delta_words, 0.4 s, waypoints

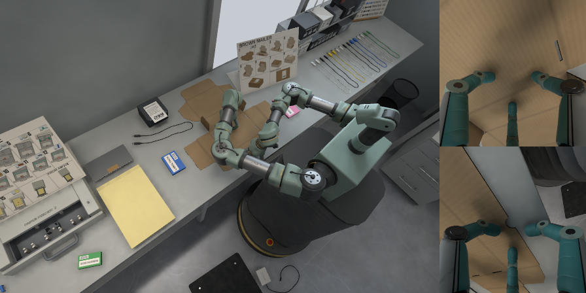R 311 1183 611, -9 99 12, -38 8 -92, 43, tips 0 -30 133, 26 15 133, -25 14 132. L 175 1174 776, 0 100 1, -79 1 -61, 71, tips 0 44 145, 36 -21 145, -38 -23 146. Base. Camera 1190, 11 87 48, 99 -12 0

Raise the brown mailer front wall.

R left 13 down 3 away 17 tipaway 2 tipleft 1 open 1t500500500i500499500m500500500 L right 3 down 18 near 5 tipnear 1 open 2t500497501i512495503m508503500 B500500500
